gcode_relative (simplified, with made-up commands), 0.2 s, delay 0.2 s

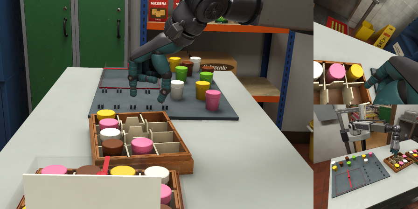R 727 224 989, 0 1 -100, 84 -55 -1, 30, tips 15 14 122, 15 81 123, 6 36 86, -8 31 78, -18 32 70. Base. Camera 753 1011 1240, -6 -94 -33, -100 5 3

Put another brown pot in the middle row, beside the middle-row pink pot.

G91 G1 X-9.8 Y-53.7 Z-0.2 A0.1 B0.0 C2.8 S30.0
